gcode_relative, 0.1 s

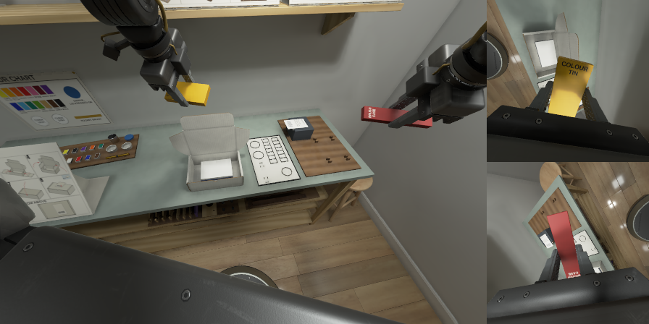R 497 -245 438, 44 0 -90, -90 0 -44, 30. L 493 249 439, 45 0 -89, 89 1 45, 54. Base. Head 13 50. Camera 127 16 647, 62 14 -77, 22 -98 0

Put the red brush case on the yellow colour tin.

T1 G91 G1 X0.0 Y0.0 Z0.0 A0.0 B0.0 C0.0 S0.5
T2 G91 G1 X0.0 Y0.0 Z0.0 A0.0 B0.0 C0.0 S44.6
M100 (base) 21.2 0.5 3.4
